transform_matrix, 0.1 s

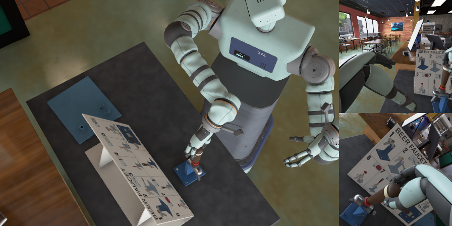R 575 13 264, 0 1 -100, 91 -42 0, 25, tips 12 20 104, 20 58 105, 6 58 104. L 456 268 331, 29 -73 -62, -95 -16 -26, 81, tips 13 10 103, 18 -89 104, 3 -89 105. Base. Camera 1080 175 1522, -41 -22 -89, -50 86 2
right matrix: 0.419 0.908 -0.001 0.575 0.908 -0.419 0.010 0.013 0.008 -0.005 -1.000 0.264; gripper: 0.025; thumb: 0.012 0.020 0.104; index: 0.020 0.058 0.105; middle: 0.006 0.058 0.104
left matrix: -0.092 -0.952 0.291 0.456 -0.670 -0.157 -0.726 0.268 0.736 -0.262 -0.624 0.331; gripper: 0.081; thumb: 0.013 0.010 0.103; index: 0.018 -0.089 0.104; middle: 0.003 -0.089 0.105
base: 0.000 0.000 0.000

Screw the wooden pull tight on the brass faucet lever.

right matrix: 0.723 0.691 0.004 0.575 0.691 -0.723 -0.001 0.014 0.003 0.003 -1.000 0.264; gripper: 0.010; thumb: 0.013 0.023 0.104; index: 0.020 0.056 0.105; middle: 0.006 0.057 0.104
left matrix: -0.092 -0.953 0.290 0.457 -0.671 -0.156 -0.725 0.268 0.736 -0.261 -0.624 0.331
